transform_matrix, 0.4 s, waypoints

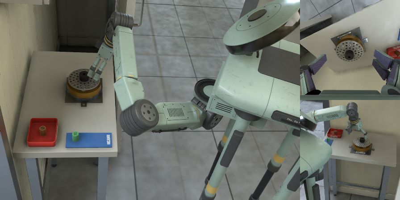R 678 -3 1003, 32 0 -95, -7 100 -3, 120. Camera 205 1013 1919, 17 -70 -69, -93 -34 12
matrix: -0.944 -0.067 0.324 0.678 -0.072 0.997 -0.004 -0.003 -0.322 -0.027 -0.946 1.003; gripper: 0.120

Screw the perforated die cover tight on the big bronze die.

done
